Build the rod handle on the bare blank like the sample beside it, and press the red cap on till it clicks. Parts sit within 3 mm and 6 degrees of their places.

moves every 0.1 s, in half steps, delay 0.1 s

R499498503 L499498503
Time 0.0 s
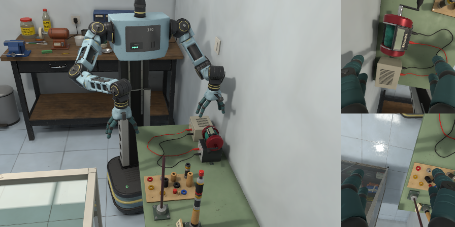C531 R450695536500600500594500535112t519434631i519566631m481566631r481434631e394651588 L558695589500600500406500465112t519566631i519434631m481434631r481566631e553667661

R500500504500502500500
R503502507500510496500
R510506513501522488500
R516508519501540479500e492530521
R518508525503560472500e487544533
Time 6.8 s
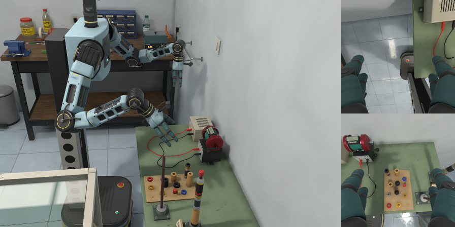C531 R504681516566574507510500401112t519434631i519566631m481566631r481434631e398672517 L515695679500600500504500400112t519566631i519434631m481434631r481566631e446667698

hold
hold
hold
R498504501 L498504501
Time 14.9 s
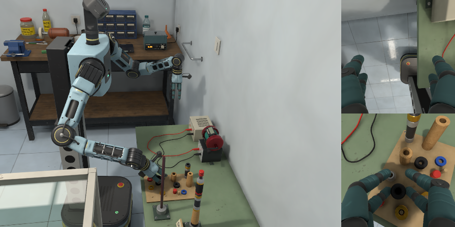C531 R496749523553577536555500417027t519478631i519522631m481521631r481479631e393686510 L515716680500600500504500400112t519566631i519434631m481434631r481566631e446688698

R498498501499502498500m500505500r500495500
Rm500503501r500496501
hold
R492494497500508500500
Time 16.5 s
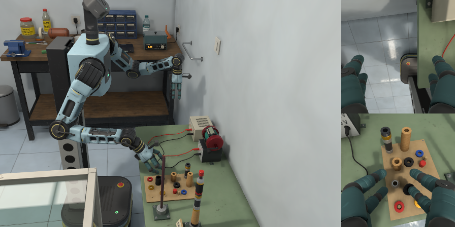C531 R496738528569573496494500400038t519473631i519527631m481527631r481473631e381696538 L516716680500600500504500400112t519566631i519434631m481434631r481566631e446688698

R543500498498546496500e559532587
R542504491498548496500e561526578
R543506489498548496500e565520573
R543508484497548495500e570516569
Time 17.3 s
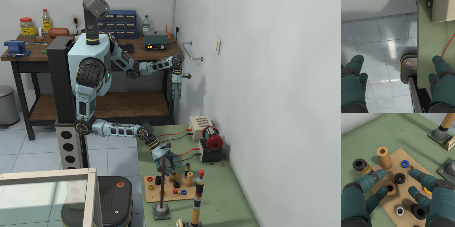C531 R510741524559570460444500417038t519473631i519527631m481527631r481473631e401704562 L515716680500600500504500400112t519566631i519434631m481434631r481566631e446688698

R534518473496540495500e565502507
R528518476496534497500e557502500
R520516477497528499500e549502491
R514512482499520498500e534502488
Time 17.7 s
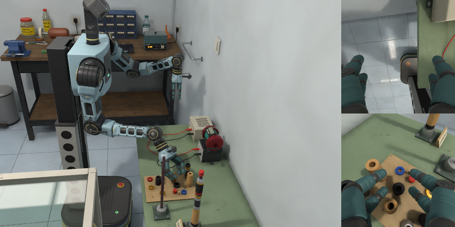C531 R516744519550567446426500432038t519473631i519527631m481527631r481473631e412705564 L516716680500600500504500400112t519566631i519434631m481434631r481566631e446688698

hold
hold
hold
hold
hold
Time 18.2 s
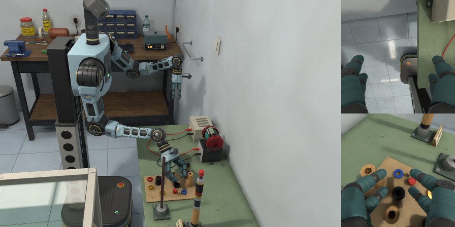C531 R517745518547567442422500437038t519473631i519527631m481527631r481473631e416705563 L515716680500600500504500400112t519566631i519434631m481434631r481566631e446688698

hold
R498500496
hold
hold
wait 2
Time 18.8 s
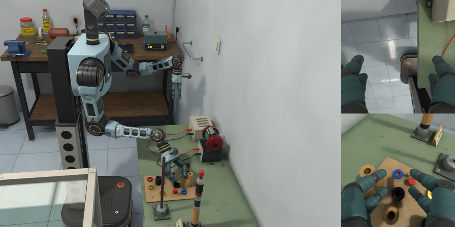C531 R517745517547567442422500437038t519473631i519527631m481527631r481473631e416705562 L515716680500600500504500400112t519566631i519434631m481434631r481566631e446688698

R498522501
R498544501
R498556501
R498550501
R498532501
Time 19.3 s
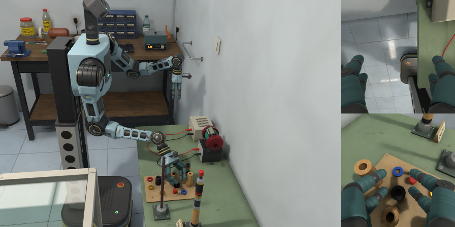C531 R517751517547567442422500437038t519473631i519527631m481527631r481473631e417705562 L515716680500600500504500400112t519566631i519434631m481434631r481566631e446688698

hold
R497504499500500500500
hold
hold
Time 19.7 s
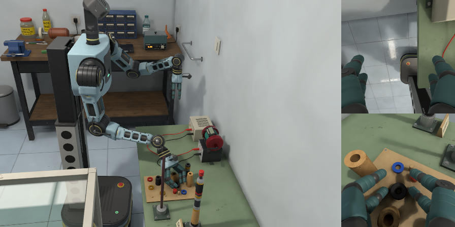C531 R517755517547567442422500437038t519473631i519527631m481527631r481473631e417705562 L515716680500600500504500400112t519566631i519434631m481434631r481566631e446688698

hold
Rt500504500i500495500m500495500r500505500
R500500500500498500500
Rt500505500m500495500r500506500
Rt500501500i500499500m500498500r500502500
R497498499500498500500t500504499i500493498m500493498r500507498
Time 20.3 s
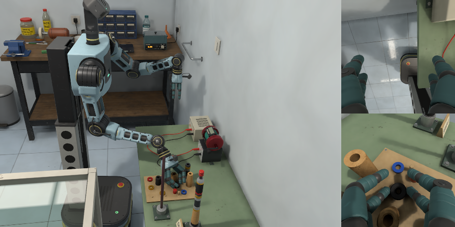C531 R517755517547567442422500437029t519477631i519523631m481523631r481478631e417705562 L515716680500600500504500400112t519566631i519434631m481434631r481566631e446688698

Rt500508497i500487496m500486495r500514495
Rt500512496i500481493m500480493r500520492
R498496501
R500490500t500504499i500493497m500483494r500517494
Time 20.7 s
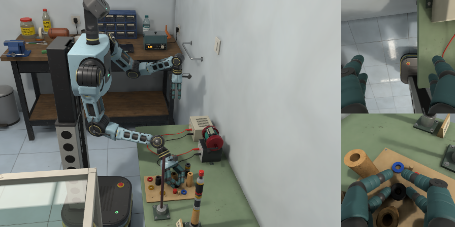C531 R517755517547567443423500436007t519486628i519510627m481521630r481480630e417705562 L515716680500600500504500400112t519566631i519434631m481434631r481566631e446688698

R500482500t500492504i500513506m500500501r500499501
R499466498
R497448499500498500500t500492503
R492424493500492500500i500507502e482502491
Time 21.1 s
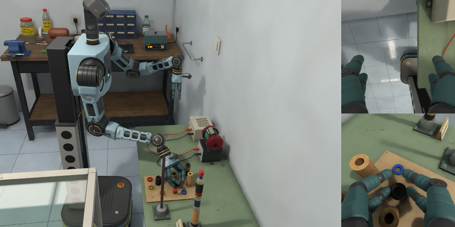C531 R517751517547567443423500436019t519481631i519516630m481522631r481478631e416705562 L516716680500600500504500400112t519566631i519434631m481434631r481566631e446688698

R484404485500486500500i500503500m500498500e472502478
R476390472500480500500r500502500e465504463
R469382462500476500500m500497500e463502453
R464380455500472500500m500497499e462500443
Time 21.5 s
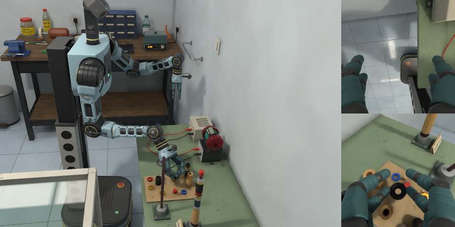C531 R515736515552567447428500430025t519479631i519521631m481522632r481478632e412705560 L515716680500600500504500400112t519566631i519434631m481434631r481566631e446688698

R460380452500470500500r500503499e464498433
R457382450500468500500e469494424
R457382445499466498500e475490419
R456382443499466498500m500497499r500503499e481486416
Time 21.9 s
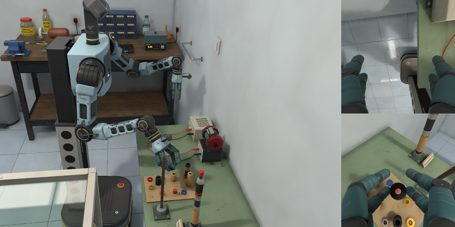C531 R509716507560567457441500419025t519479631i519521631m481522632r481478632e406705549 L515716680500600500504500400112t519566631i519434631m481434631r481566631e446688698

R455384442500466500500e490482417
R455384442500468500500r500504499e499480417
R454386440500468500500e506476418
R455388437499470498500m500496499
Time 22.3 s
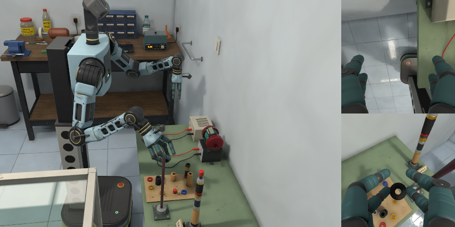C531 R502697498568567469458501409025t519479631i519521631m481521631r481478631e403702536 L515716680500600500504500400112t519566631i519434631m481434631r481566631e446688698

R454392435499470498500
R459404435499474498500
R465420439500478500500
R475442446500484500500
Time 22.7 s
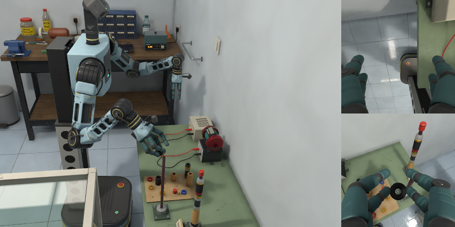C531 R495680488572567481474501403025t519479631i519521631m481521631r481478631e406698523 L515716680500600500504500400112t519566631i519434631m481434631r481566631e446688698

R483462455500490500500m500495498r500505498
R490480469
hold
R496496497r500505499
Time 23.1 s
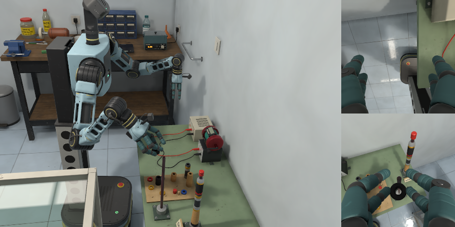C531 R492674481573567486480501402025t519479631i519521631m481521631r481479631e409694516 L515716680500600500504500400112t519566631i519434631m481434631r481566631e446688698

R496498502498500501500
hold
R498498501m500495499
hold
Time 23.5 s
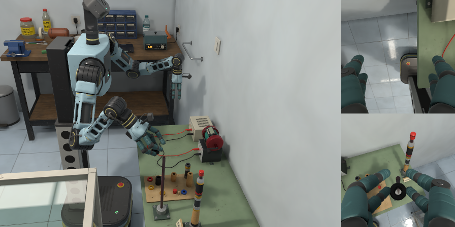C531 R492674481573567485480500402025t519479631i519521631m481521631r481479631e409694516 L515716680500600500504500400112t519566631i519434631m481434631r481566631e446688698

R508500498r500506499
R527502496
R541506494m500494499
R545510492
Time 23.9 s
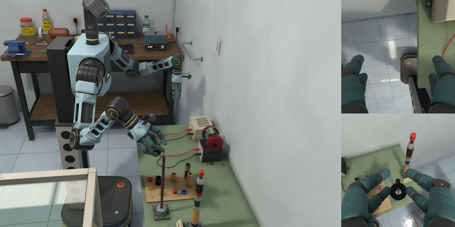C531 R495674480573567485480500402025t519479631i519521631m481521631r481479631e410694515 L515716680500600500504500400112t519566631i519434631m481434631r481566631e446688698

R533514496
R516518497
R504530500499500498500
R498552501499500494500
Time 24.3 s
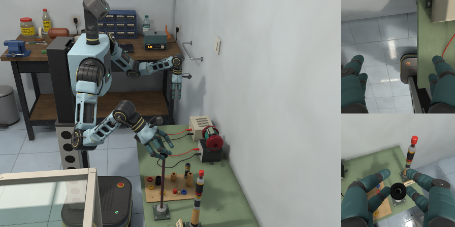C531 R500677479573567485480500402025t519479631i519521631m481521631r481479631e412693514 L516716680500600500504500400112t519566631i519434631m481434631r481566631e446688698

R496576502498500492500m500493498r500506498
R495600503497500488500
R495614503498500486500e450534577
R493620503498500486500
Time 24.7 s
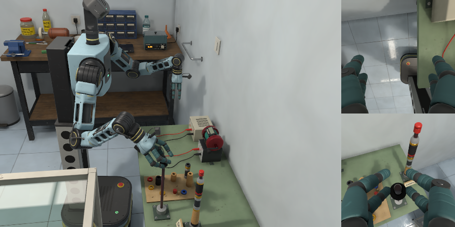C531 R500692479577563485481500402025t519479631i519521631m481521631r481479631e406699525 L515716680500600500504500400112t519566631i519434631m481434631r481566631e446688698

R494622501499500487500
R494622501498500490500
R496624502r500507498
R496622502
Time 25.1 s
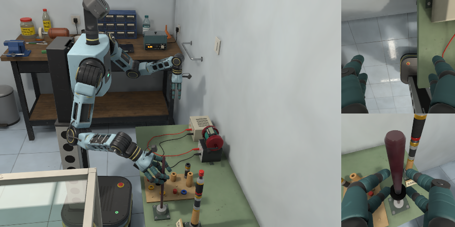C531 R500710479580558485481501402025t519479631i519521631m481521631r481479631e401702533 L515716680500600500504500400112t519566631i519434631m481434631r481566631e446688698

R496622502
R496622502
R496616502m500493498
R496608502
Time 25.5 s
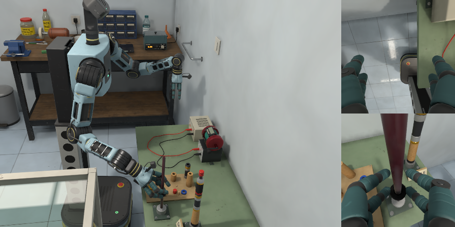C531 R500733479581557485481500402025t519479631i519521631m481521631r481479631e399703540 L515716680500600500504500400112t519566631i519434631m481434631r481566631e446688698

R496590502
R496572502
R498548501
hold
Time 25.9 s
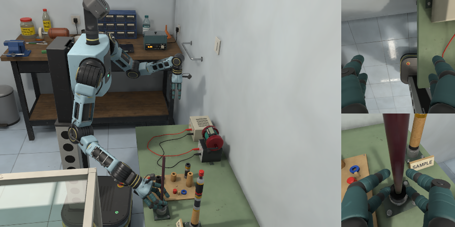C531 R500746479581557485481500402025t519479631i519521631m481521631r481479631e401703540 L516716680500600500504500400112t519566631i519434631m481434631r481566631e446688698

hold
hold
Rm500492498r500508498
hold
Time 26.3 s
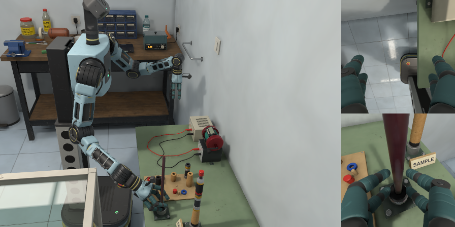C531 R500748479581557484481500402025t519479631i519521631m481521631r481479631e401703540 L515716680500600500504500400112t519566631i519434631m481434631r481566631e446688698

hold
hold
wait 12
Rm500491498
hold
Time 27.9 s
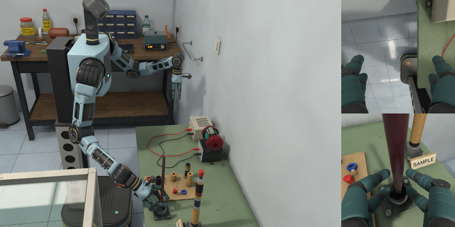C531 R500748479580557484481500402025t519479631i519521631m481521631r481479631e401703540 L515716680500600500504500400112t519566631i519434631m481434631r481566631e446688698

Rr500508498
Rt500496500i500504500m500495498r500504498
Rt500494500i500506500m500499498r500501499
Rt500494500i500506500m500500498r500500499
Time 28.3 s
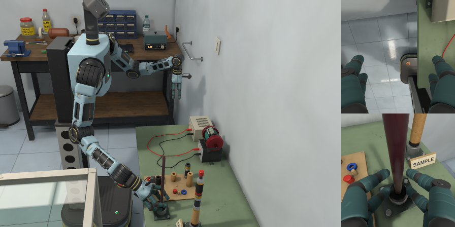C531 R500748479580557484481500402028t519478631i519522631m481521631r481479631e401703540 L515716680500600500504500400112t519566631i519434631m481434631r481566631e446688698

R498498501500498500500m500501498r500499499
R496498500m500502499r500498499
R475498507501494502500m500503499r500498499
R449494517500490504500m500504501r500497500
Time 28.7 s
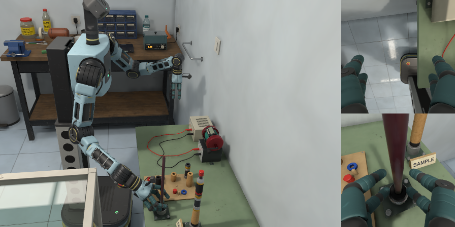C531 R500748479581557485482500402038t519473631i519527631m481523630r481477630e401703540 L515716680500600500504500400112t519566631i519434631m481434631r481566631e446688698

R436482543502482508500r500497501
R443466571501476511500r500497501
R483454592501470513500m500502501
R529448599501468513500
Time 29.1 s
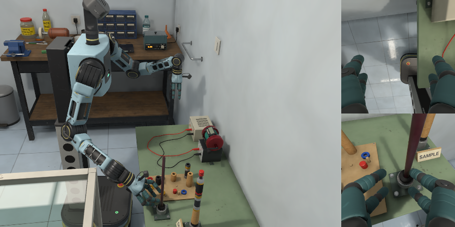C531 R490745487579561493491500400038t519473631i519527631m481526631r481474631e393702542 L515716680500600500504500400112t519566631i519434631m481434631r481566631e446688698

R571448595500466513500
R593450587500466513500
R603454580498464514500
R607456578498464514500
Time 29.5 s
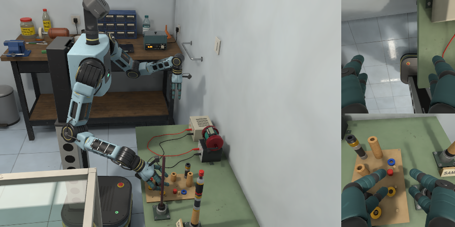C531 R501737503574567507510500401038t519473631i519527631m481527631r481473631e394702540 L516716680500600500504500400112t519566631i519434631m481434631r481566631e446688698

R610460575498466514500
R610466570498468514500
R606474561497472512500
R596482554498476510500
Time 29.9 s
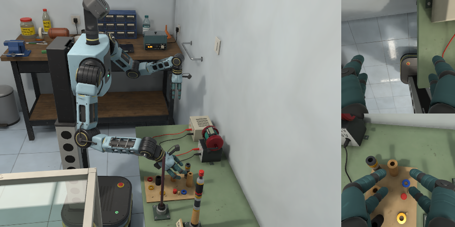C531 R522731516564574521531500405038t519473631i519527631m481527631r481473631e416702530 L516716680500600500504500400112t519566631i519434631m481434631r481566631e446688698

R577496541498482505500
R556508531497486504500
R531512519
hold
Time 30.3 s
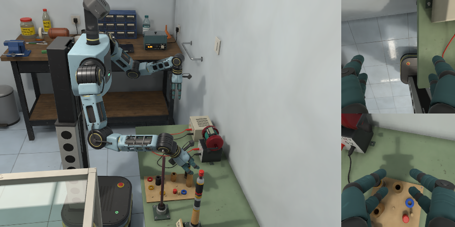C531 R533731522559577525539500408038t519473631i519527631m481527631r481473631e426700529 L516716680500600500504500400112t519566631i519434631m481434631r481566631e446688698

R503502505500498500500
hold
hold
hold
R497522499
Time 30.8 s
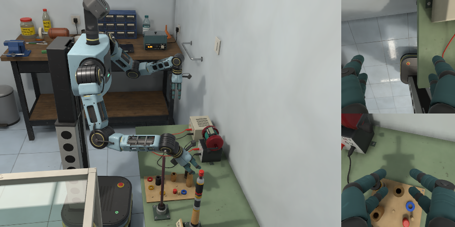C531 R534732523559577526540500409038t519473631i519527631m481527631r481473631e428699529 L515716680500600500504500400112t519566631i519434631m481434631r481566631e446688698

R497544499
R498556501
R498550501
R498532501
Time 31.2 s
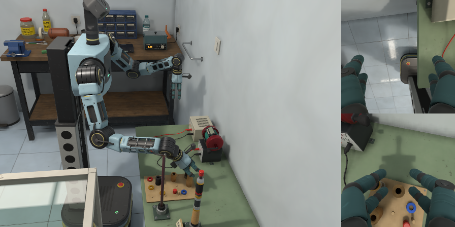C531 R534737523559577526541500409038t519473631i519527631m481527631r481473631e428700530 L515716680500600500504500400112t519566631i519434631m481434631r481566631e446688698

hold
R498504501
hold
hold
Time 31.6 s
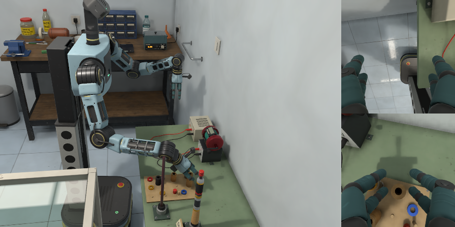C531 R534742523559577526540500409038t519473631i519527631m481527631r481473631e428700530 L515716680500600500504500400112t519566631i519434631m481434631r481566631e446688698

hold
Rt500505500i500495500m500495500r500504500
R497498499500502500500
Rt500505500m500495500r500504500
Rt500505500i500495500m500495500r500504500
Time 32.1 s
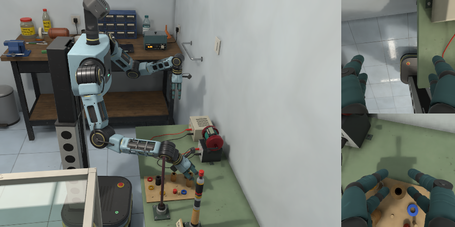C531 R534742523559577526540500408030t519477631i519524631m481524631r481476631e428700530 L516716680500600500504500400112t519566631i519434631m481434631r481566631e446688698

R498498501500502500500t500504500i500496500m500495500r500504500
Rt500501500i500499500m500499500r500501500
Rt500504498i500494498m500493498r500506498
R498496501t500508497i500488496m500487495r500513496
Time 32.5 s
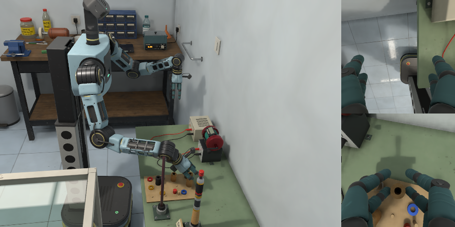C531 R534742522559577525539500408023t519480631i519520631m481521631r481479631e428700531 L515716680500600500504500400112t519566631i519434631m481434631r481566631e446688698

R498490501t500512496i500481493m500480493r500519493
R498480501t500509497i500485494m500482493
R498460501t500494503i500508503m500500501r500501501
R497438499
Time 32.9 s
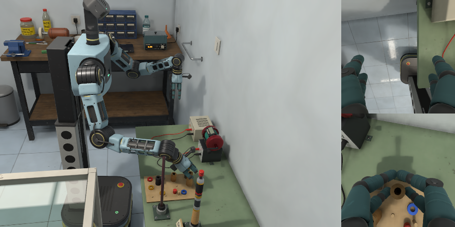C531 R534740523559577525539500408000t519491627i519505625m481518630r481480630e428700531 L516716680500600500504500400112t519566631i519434631m481434631r481566631e446688698

R487416491500504500500r500502501
R475404481500506500500r500503500
R459396468500508500500t500499500m500498500
R448394460502508499500r500504500
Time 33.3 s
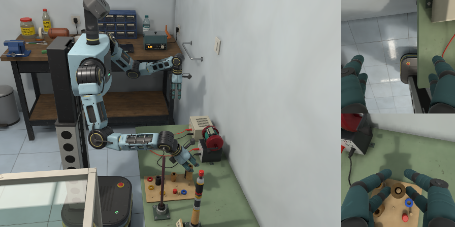C531 R532727521560577523537500407020t519482631i519518631m481521632r481480632e427699529 L516716680500600500504500400112t519566631i519434631m481434631r481566631e446688698

R438394452502508499500m500497499r500504499
R433396447500508500500m500496499
R431398446500508500500
R430400444500510500500m500495499
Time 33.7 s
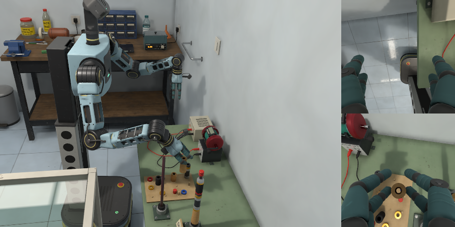C531 R522709513561576521532500405021t519482631i519518631m481521632r481481632e422698524 L515716680500600500504500400112t519566631i519434631m481434631r481566631e446688698

R429402443501510502500m500495498
R428402441501510502500m500494498r500504498
R427404439501510502500
R428404436500510500500r500505498e478464444
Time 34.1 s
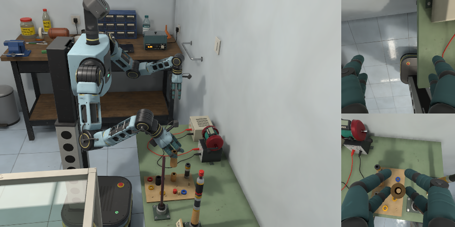C531 R510693503562577517527500404021t519482631i519518631m481520631r481480632e419696519 L515716680500600500504500400112t519566631i519434631m481434631r481566631e446688698

R428406436500510500500e459448426
R428406436500510500500m500494498e442432414
R428406436500510500500r500506498e443426421
R433408436500508500500e451428432
